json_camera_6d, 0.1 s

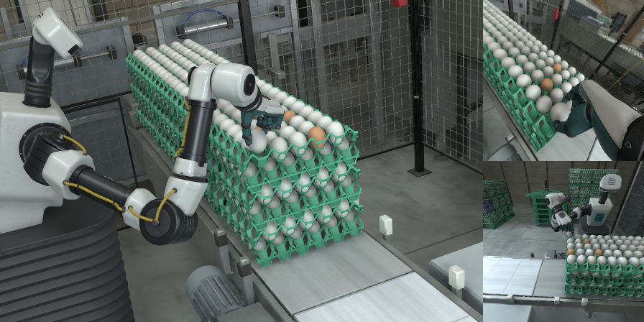R 35 -60 1556, -5 77 63, 66 -45 60, 24, tips 15 20 124, 15 74 125, 6 44 67, -10 42 59, -21 41 54. Camera 1516, -13 -91 -39
{"arm": {"position": [0.035, -0.060, 1.556], "rotation": [-0.747, -0.447, 0.492, 0.663, -0.451, 0.598], "gripper": 0.024, "thumb": [0.015, 0.020, 0.124], "index": [0.015, 0.074, 0.125], "middle": [0.006, 0.044, 0.067], "ring": [-0.010, 0.042, 0.059], "little": [-0.021, 0.041, 0.054]}}

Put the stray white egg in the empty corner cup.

{"arm": {"position": [0.038, -0.045, 1.562], "rotation": [-0.747, -0.447, 0.492, 0.663, -0.451, 0.597], "gripper": 0.010, "thumb": [0.016, 0.026, 0.123], "index": [0.016, 0.069, 0.125], "middle": [0.006, 0.044, 0.067], "ring": [-0.010, 0.041, 0.059], "little": [-0.021, 0.040, 0.054]}}
